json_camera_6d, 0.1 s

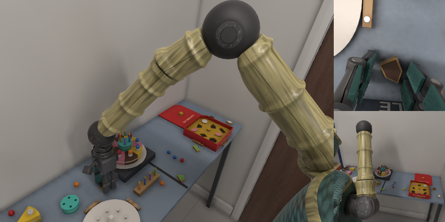R -229 266 832, -10 84 53, -67 -45 59, 47. Base. Camera 714, 10 -84 -53
{"arm": {"position": [-0.229, 0.266, 0.832], "rotation": [-0.736, 0.301, -0.607, -0.670, -0.452, 0.588], "gripper": 0.047}, "base": [0.000, 0.000, 0.000]}

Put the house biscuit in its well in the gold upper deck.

{"arm": {"position": [-0.229, 0.265, 0.832], "rotation": [-0.735, 0.302, -0.607, -0.671, -0.453, 0.588], "gripper": 0.010}, "base": [0.000, 0.000, 0.000]}
